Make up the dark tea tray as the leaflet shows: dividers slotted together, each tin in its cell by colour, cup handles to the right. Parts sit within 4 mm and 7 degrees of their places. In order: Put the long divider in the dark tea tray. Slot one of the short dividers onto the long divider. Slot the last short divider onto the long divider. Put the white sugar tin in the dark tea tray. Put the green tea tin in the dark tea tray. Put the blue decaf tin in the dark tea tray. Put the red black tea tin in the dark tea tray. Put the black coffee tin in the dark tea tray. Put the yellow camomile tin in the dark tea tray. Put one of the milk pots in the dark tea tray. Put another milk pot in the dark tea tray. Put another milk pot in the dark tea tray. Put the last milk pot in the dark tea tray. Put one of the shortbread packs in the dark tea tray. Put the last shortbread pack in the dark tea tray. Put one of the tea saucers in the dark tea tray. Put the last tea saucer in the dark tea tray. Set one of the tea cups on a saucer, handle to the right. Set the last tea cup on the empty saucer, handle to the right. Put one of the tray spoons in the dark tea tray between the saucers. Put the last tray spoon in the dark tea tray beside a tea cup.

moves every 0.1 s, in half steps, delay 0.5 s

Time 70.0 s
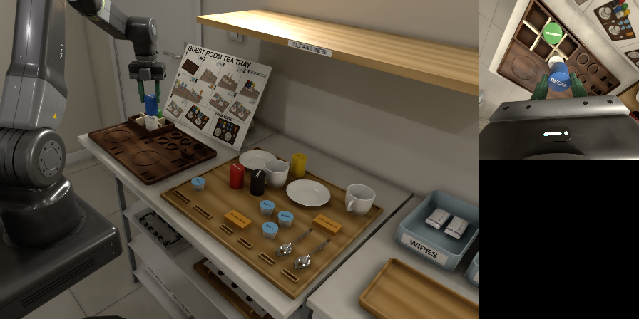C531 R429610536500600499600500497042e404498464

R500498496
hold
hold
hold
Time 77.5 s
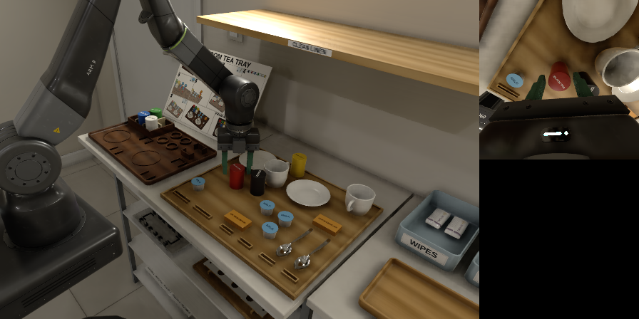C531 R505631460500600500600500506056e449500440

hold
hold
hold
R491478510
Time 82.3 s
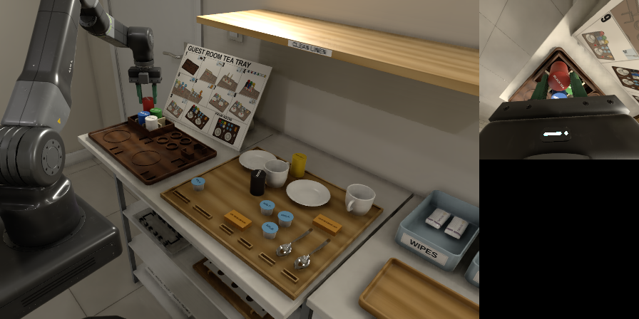C531 R421623562500600499600500506041e401518486

R500500496500500500512
hold
hold
hold
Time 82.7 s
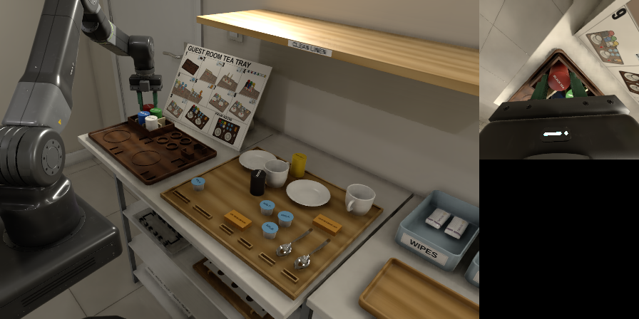C531 R421630562500600498600500506041e401520488

hold
hold
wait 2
R504470496
R511446489500502500500
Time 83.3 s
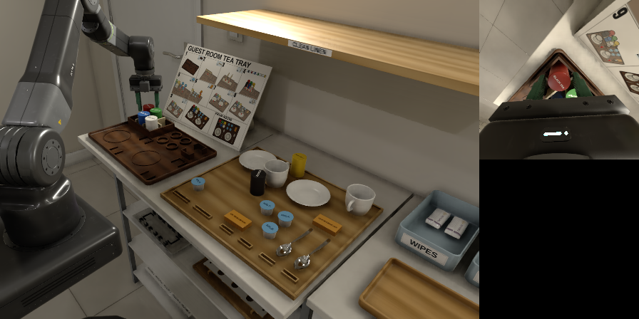C531 R421631562500600498600500506053e401520488

R530444464
R552458437500504500500
R567474424502504500500
R571490418
R573498418500502500500
R573498418500504500503
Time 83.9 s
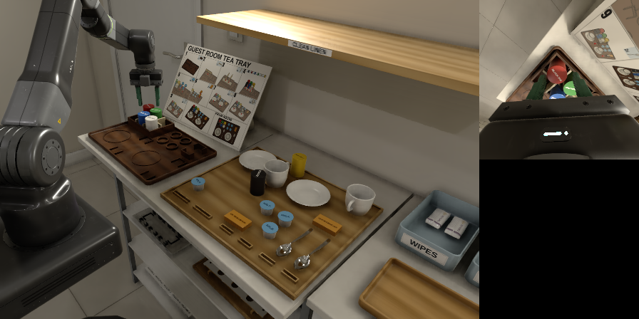C531 R423624561500600498600500505053e401517486

R573500416500504500500
R571500416498504498500
R571500418498504498500
R571500418500504500500
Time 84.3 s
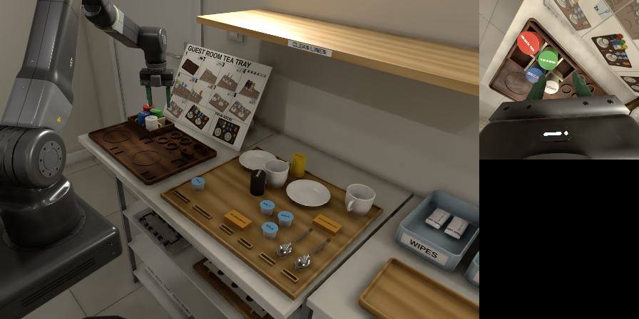C531 R435619546500600499600500503053e408508476

R573500416
R573500416500502500500
R571502418500504498500
R571500418500504498500
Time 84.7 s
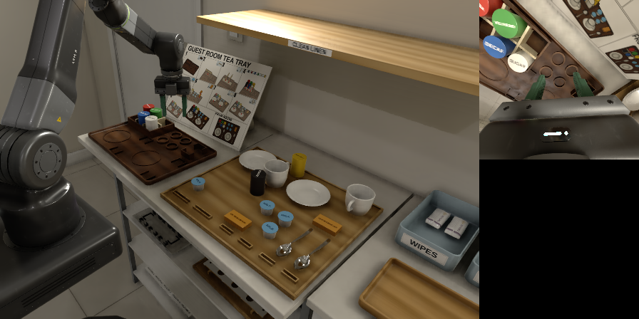C531 R453620527500600499600500500056e416502467

R571500418500504500500
R573502418500504500500
R573502418
R571500418498504498500
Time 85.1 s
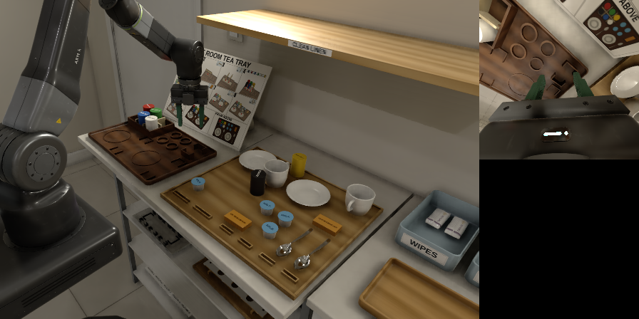C531 R469620509499600499600501498056e424498459

R571500418
R571500418500504500500
R571500418
R571502418500502498500
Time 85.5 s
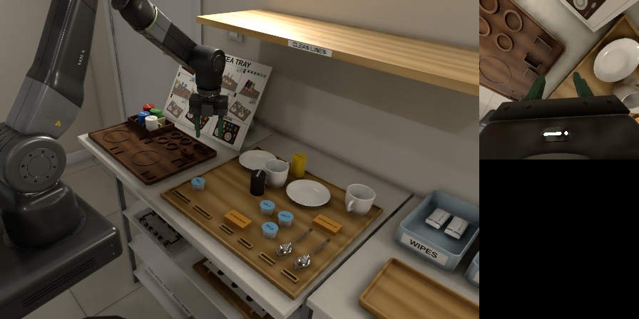C531 R485621491499600500600501495056e432497451

R569502420500504498500
R567502424
R554504437498504500500
R539506454
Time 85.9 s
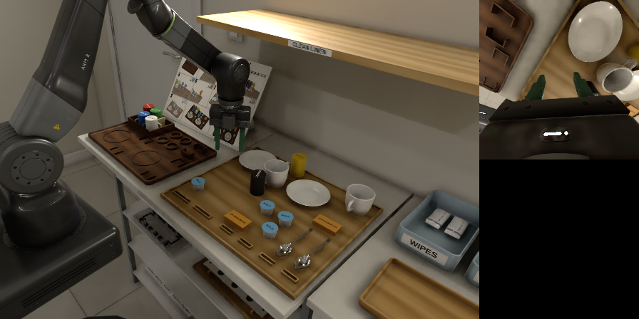C531 R501621473499600500600501492056e441497444

R519502477500502498500
hold
R496498500
hold
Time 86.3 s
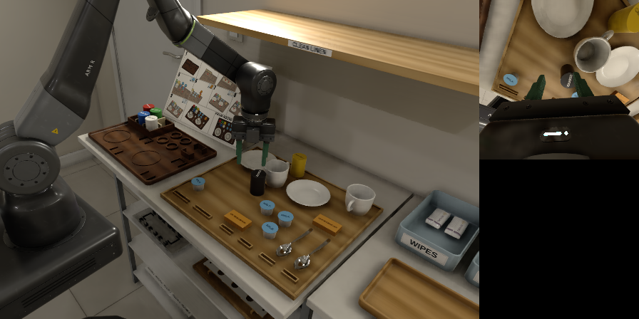C531 R516622456500600501600501490056e450499437

hold
hold
R496498500
R496498502
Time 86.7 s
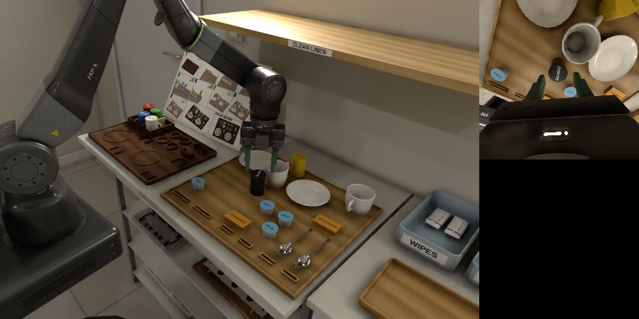C531 R520623452500600500599500489056e454501434

R496498502
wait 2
R496516502
R496534502
R498540502
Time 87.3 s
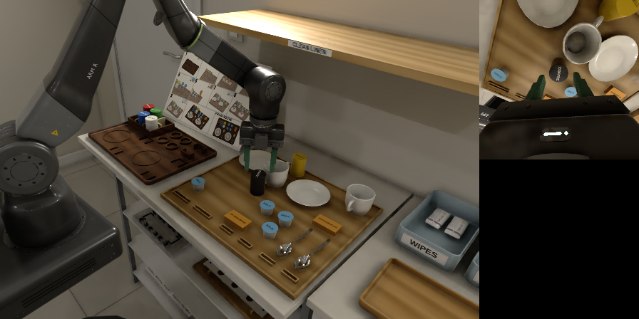C531 R519623452500600500599500489056e454500434

R498534500
R496518500
R496504500
R498498500
R498498500500500500479
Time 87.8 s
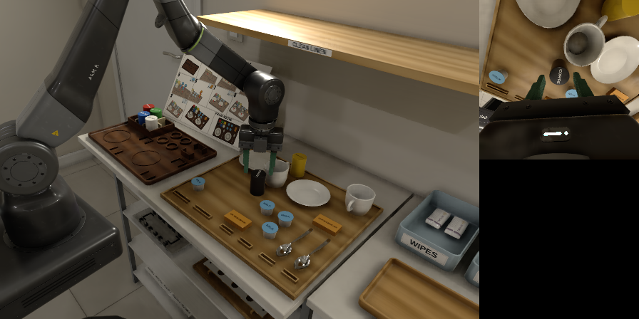C531 R519626452500600500599500489056e456502436

hold
hold
hold
hold
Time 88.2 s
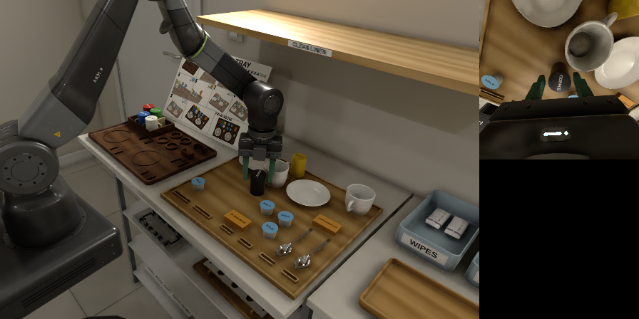C531 R519631453500600500599500489056e458504437

hold
hold
R498498500500500500490
hold
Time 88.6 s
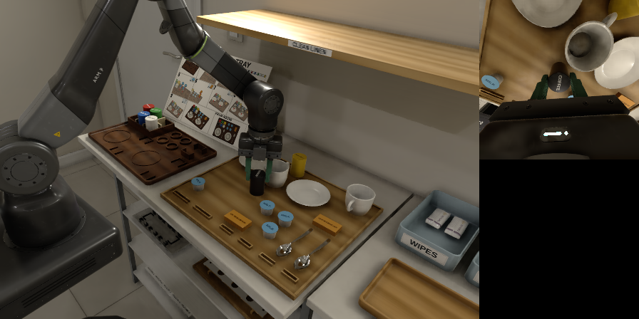C531 R519631453500600500599500489042e458504437

hold
hold
R498498498
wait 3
R490474507
R477452519500498500500
R452448541
R432460562500498500500
R422474574
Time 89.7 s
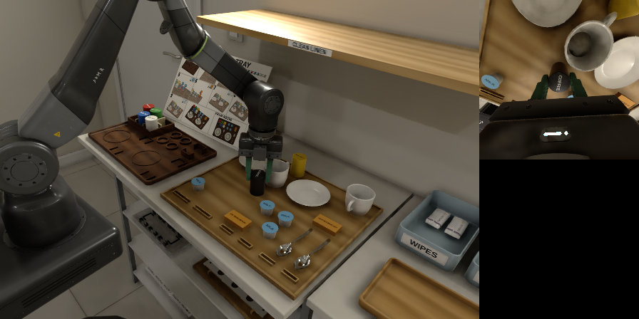C531 R519631452500600500599500489042e458504437

R417482575500498500500
R418484573
R418484573
R418486573500498502500
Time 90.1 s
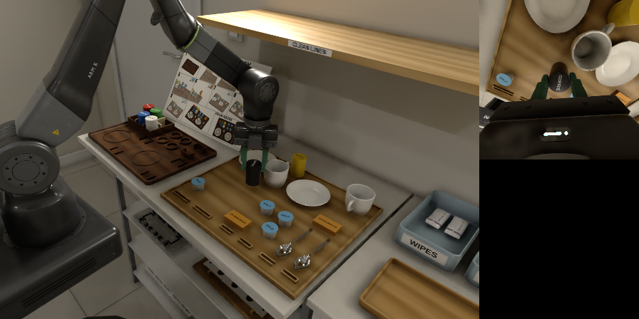C531 R514624457500600500599500489042e451500437

R417488575
R417488575502498500500
R418486573502498500500
R420486573
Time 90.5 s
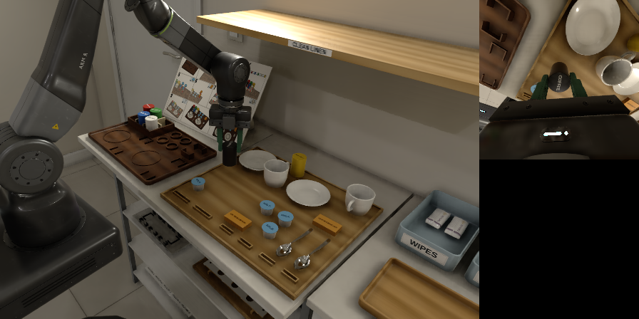C531 R497619474500600500600500491042e439495442

R420486573502498500500
R420486573
R420486573500498502500
R420488573500498502500
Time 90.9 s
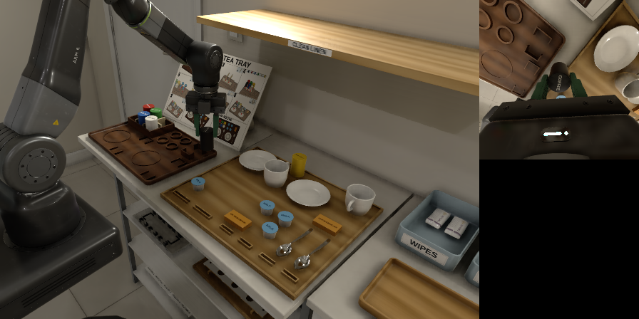C531 R479617490500600499600500492042e428493447

R420488573
R418488573502498500500
R418492573
R420494573500498500500
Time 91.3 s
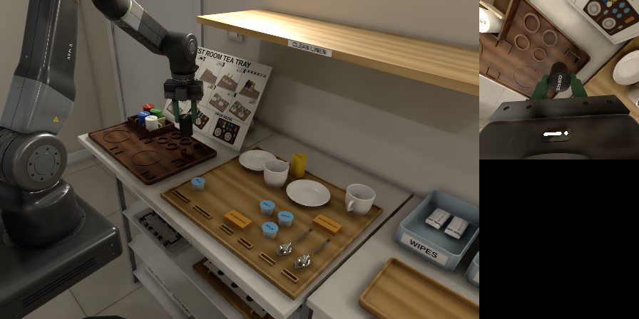C531 R461614507501600500600499493042e419493452

R420494573
R420494573502498502500
R420498573502496502500
R424510570
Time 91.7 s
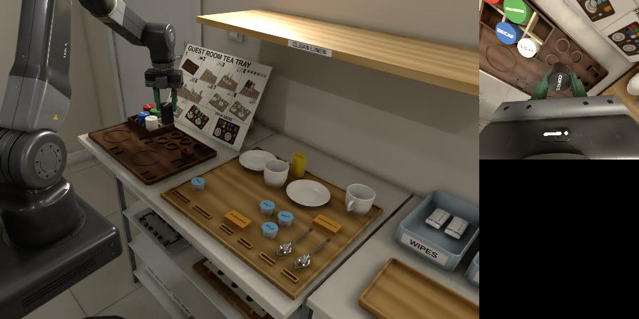C531 R444611523500600500600500494042e411495459

R432526560
R456540537
R481546515
R496528502502498500500
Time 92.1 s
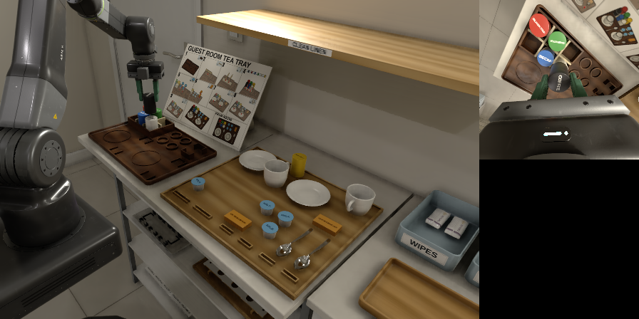C531 R426610540500600500600500496042e403500467

R500508496
hold
hold
hold
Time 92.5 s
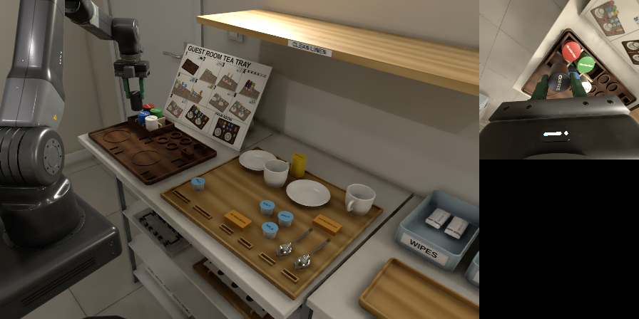C531 R412616553500600499600500497042e396508477

hold
hold
R504498496
hold
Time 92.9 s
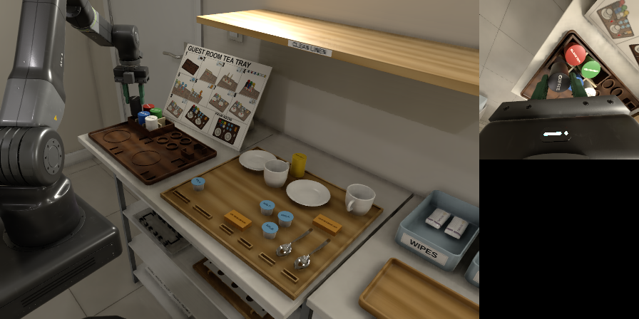C531 R411620554500600500600500498042e396509478

R502496496
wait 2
R498510498
R498522498500502502500
R498534498
R500540498
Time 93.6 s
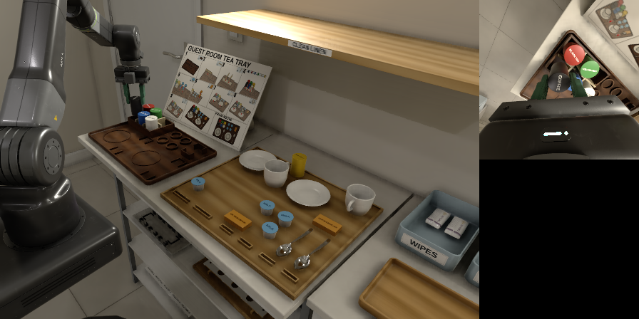C531 R412620554500600500600500498042e396509478

R500536498
R500528498
R500514498
hold
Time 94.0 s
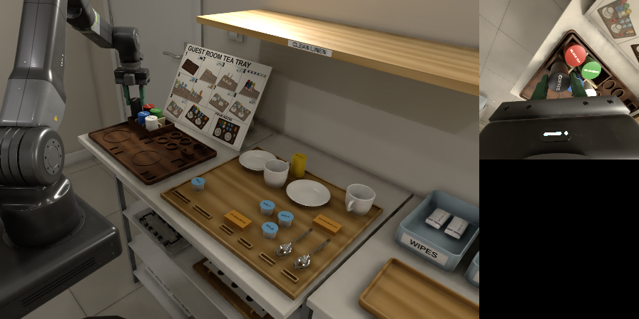C531 R412622554500600500600500497042e396510479

R500498496
hold
R500498498500500500510
R500498498500500500509
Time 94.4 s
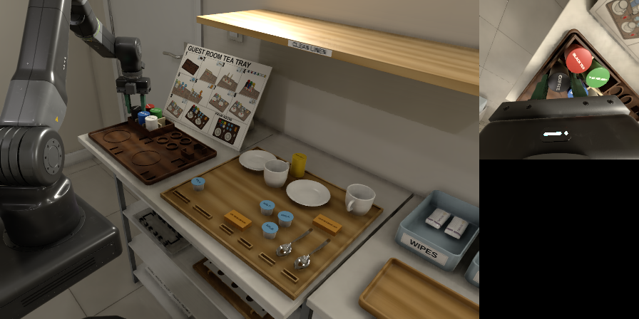C531 R412631554499600500600501497042e396514483

hold
hold
hold
hold
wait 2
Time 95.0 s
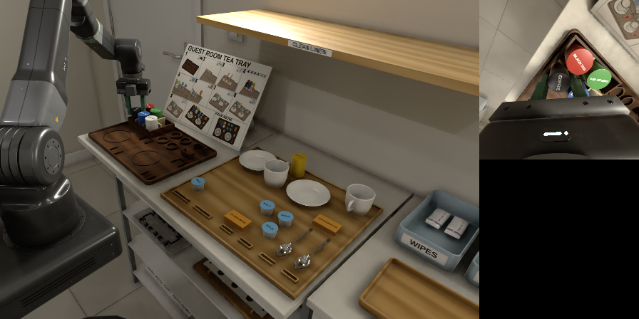C531 R412631554499600500600501497042e396514483

R500470496
R506446494
R537448476500502500500
R571468458500504500503
R589482449500506500500
R593492445500506500500
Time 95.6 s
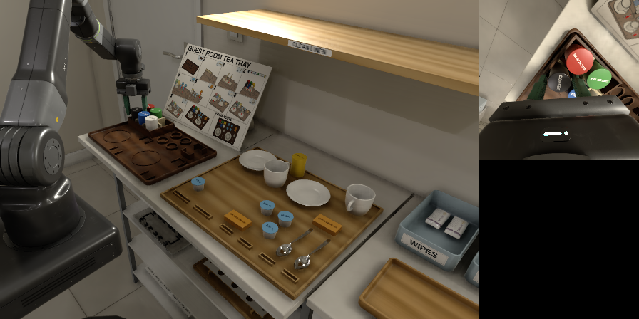C531 R412631554499600500600501497051e396514483

R595498445500504500500
R595498445500504498500
R595500445500506498500
R595498445
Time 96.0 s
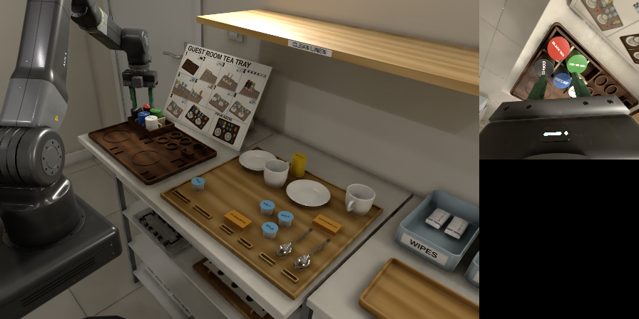C531 R422622548499600500600501495051e400508477

R595498445500504500503
R593498443498506500500
R593500445
R595500445500504498500
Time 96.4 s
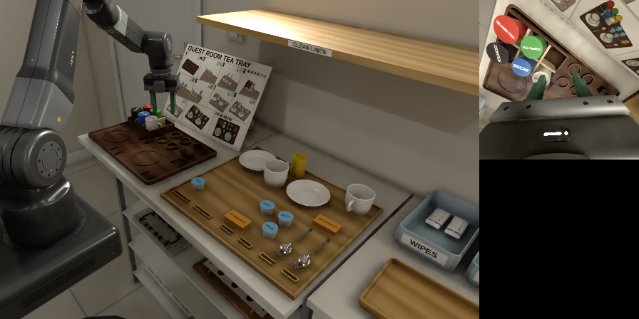C531 R443621537499600500600501491054e411505472

R595500445500506498500
R593498445500506498500
R593498445500504500500
R595498445500504500500
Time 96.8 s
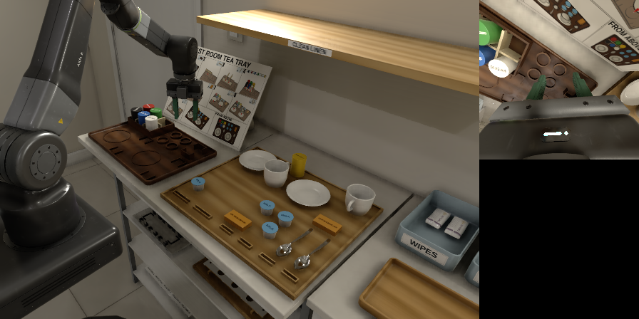C531 R463621525499600499599501487056e421503467

R595498447500506498500
R593500445500506498500
R593500445
R593498447500504500500
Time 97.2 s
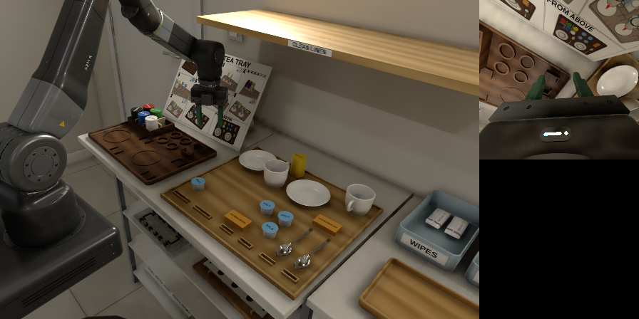C531 R484621513499600500599500484057e432504463

R593500447500506500500
R593500447500506498500
R593500445500504498500
R593500447500504498500
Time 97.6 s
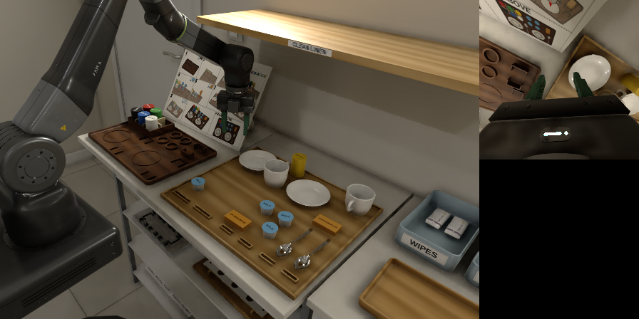C531 R505622502499600500598501480057e444507459

R593502447500506498500
R589502449
R573502458500504500500
R550500471500504500500
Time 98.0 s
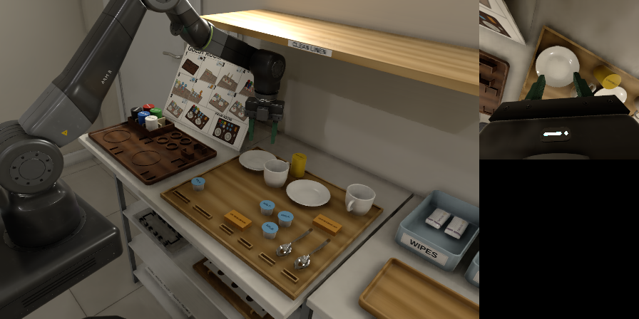C531 R524622492499600500597501477057e456512454

R525500485
R506498494498502498500
hold
hold
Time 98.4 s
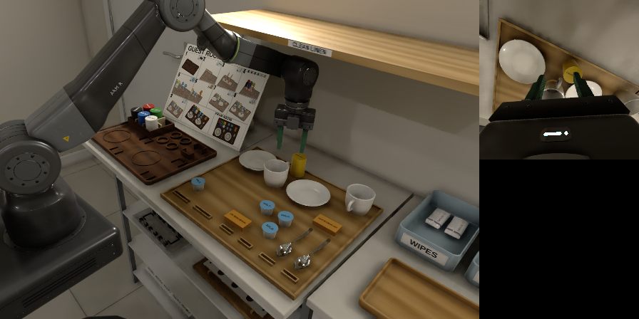C531 R546622479500600500596500474057e468520450

hold
hold
R494498502
hold
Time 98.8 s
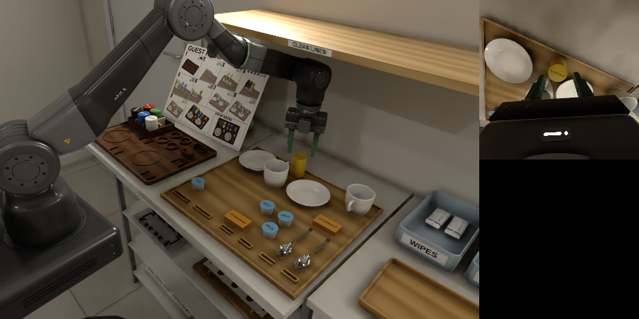C531 R552623476500600500596500472057e473524448

R496498502
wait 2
R496516502
R496532504502498500500
R498538504
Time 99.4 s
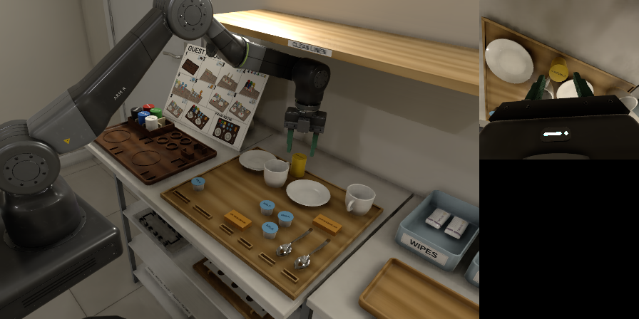C531 R551623476500600500596500472057e472524448

R498532500
R498520498
R498504500
hold
R496498500500500500479
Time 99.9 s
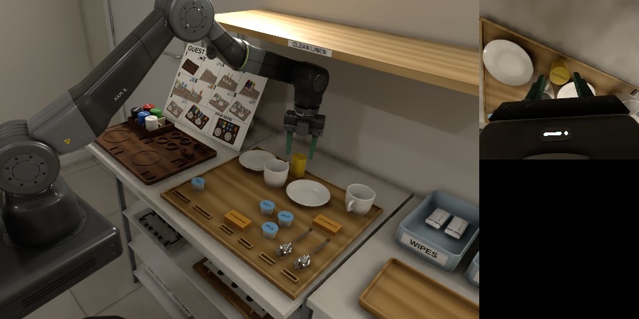C531 R551625477500600500596500472057e473525449

hold
R498498500
hold
hold
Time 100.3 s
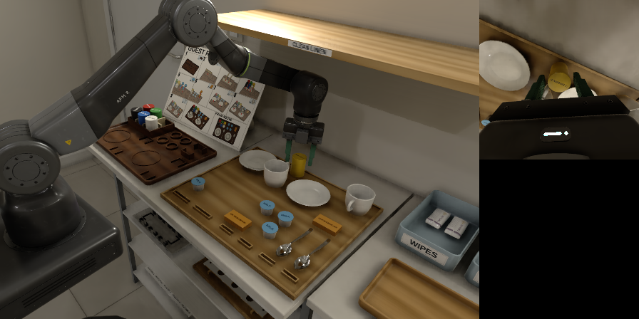C531 R551631477500600501596500472057e474527450

hold
hold
hold
R498472494500500498490
R499446484
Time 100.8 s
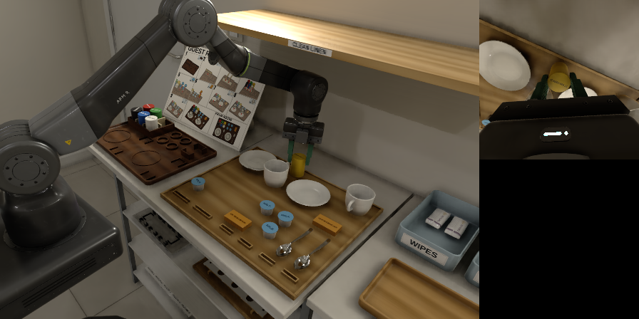C531 R551631477500600500596501472042e474527450

R501444450500498500500
R503464416500496502500
R502476396500496500500
R496478394500496500500
R474476402498496500500
R451472421498496500500
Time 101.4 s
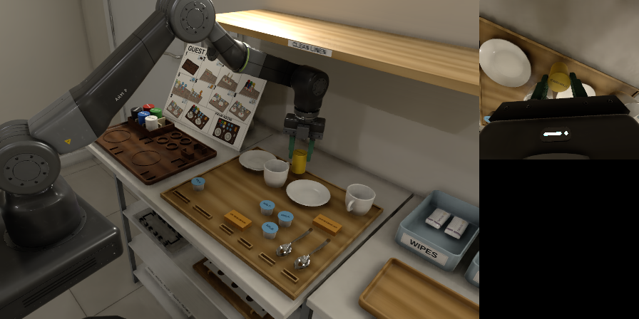C531 R551626476501600501596500472042e473524448

R424466464498496500500
R405468508500496500500
R401476542500496500500
R406484559500496502500
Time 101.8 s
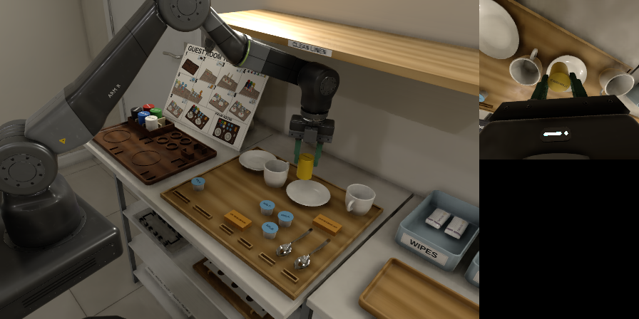C531 R552620455500600501597500475042e472516437

R412492567500496502500
R416498571500496500500
R417502575500496500500
R419502577500496500500
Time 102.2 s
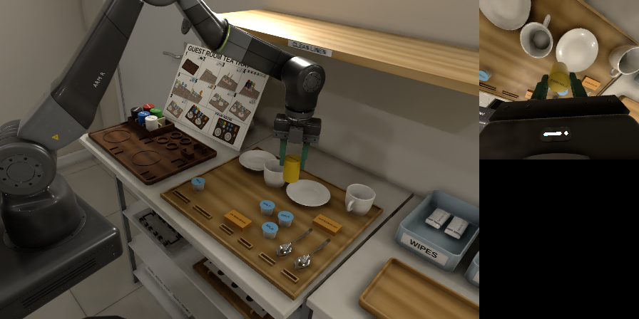C531 R537613446500600501598500478041e460504431

R421502578500496500500
R421502578502496500500
R421504578502494502500
R423504580
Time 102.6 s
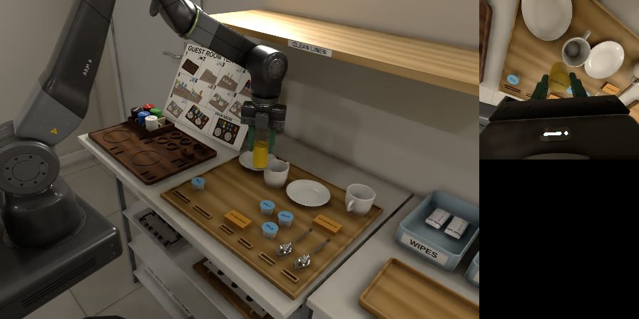C531 R518612461500600500598500481041e448497436

R423504580500496500500
R423506578500496500500
R423504578502496500500
R423504578502496500500
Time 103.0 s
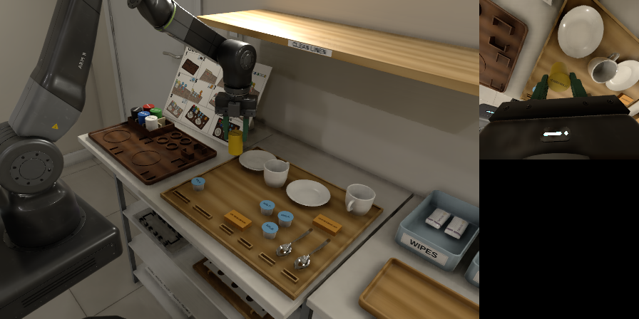C531 R501613478501600500599499484041e439495442

R423504578500494502500
R423504578
R423504578502496500500
R423504576502496500500
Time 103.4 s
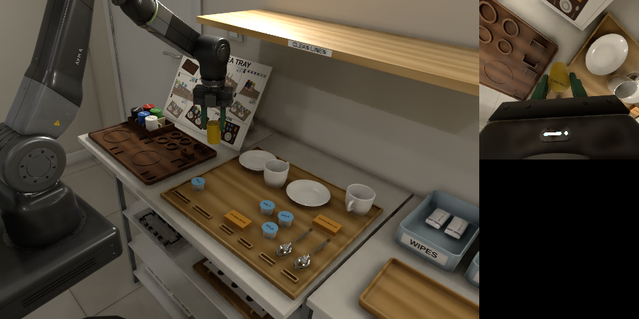C531 R484614495500600500599500488041e431495450

R423504576500496500500
R425504578500496500500
R425506578502496500500
R428508574502496502500
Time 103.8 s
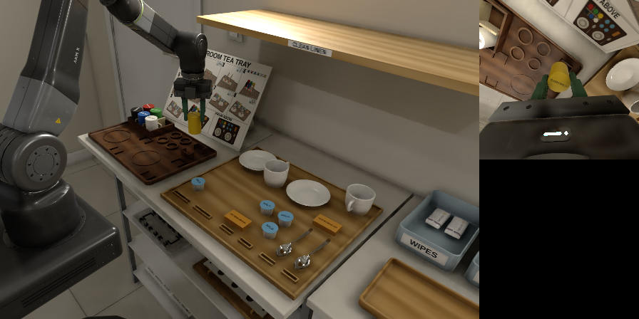C531 R468615513500600499600500491041e423497458

R442510559502496502500
R460514540500496500500
R479508519
hold
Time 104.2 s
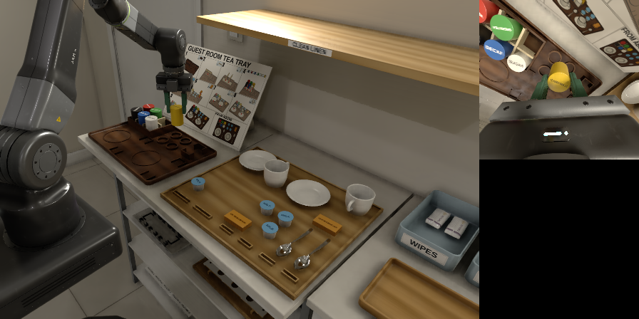C531 R451617530501600499600499494041e415501466

hold
hold
hold
hold
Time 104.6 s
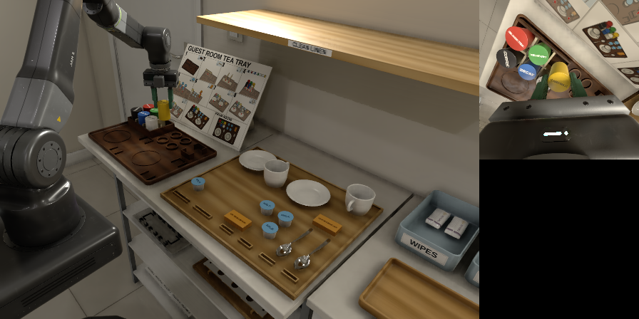C531 R438619544500600499600500497041e409506474

hold
R502498496
R504498494
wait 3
R500510498500500502500
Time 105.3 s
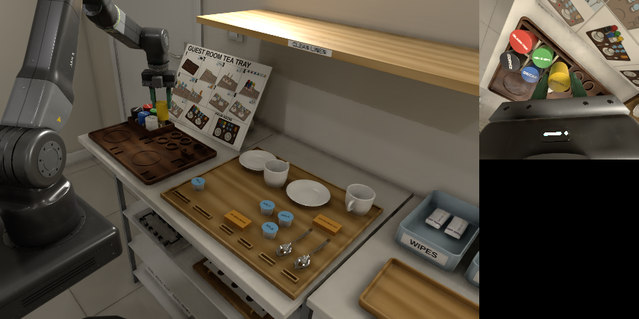C531 R437620545500600499600500497041e409507475

R500522498
R502536498
R500542498
R500538498502498500500
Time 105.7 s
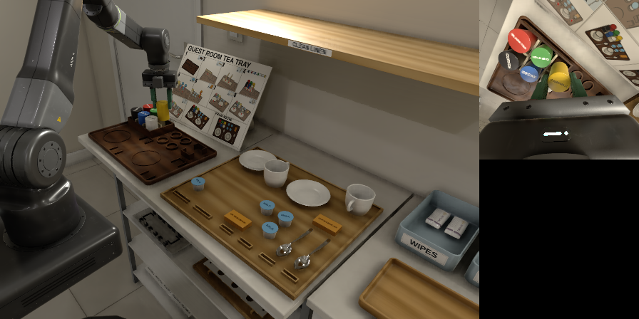C531 R438620544500600500600500497041e409507475

R500528496
R500514496
hold
hold
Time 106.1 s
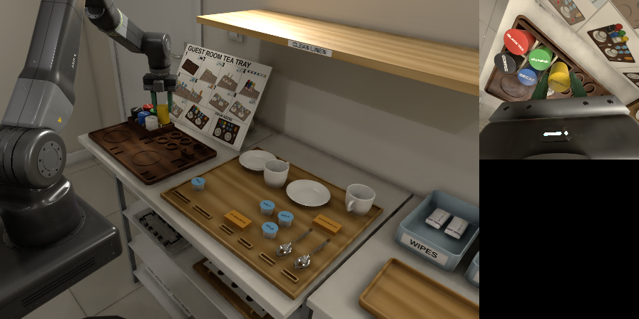C531 R438625544499600499600501497041e410509477

R500498498500500500510
hold
hold
hold
